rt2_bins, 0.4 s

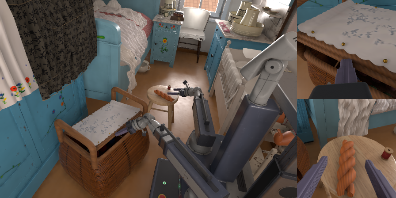R 273 -683 554, 78 -44 -45, -49 -87 0, 74. L 556 -145 511, 77 13 -63, 16 -99 -1, 0. Camera 273 638 1404, 11 -80 -59, -97 -21 9

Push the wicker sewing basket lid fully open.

0 128 128 128 128 128 128 19 136 124 154 131 95 129 254
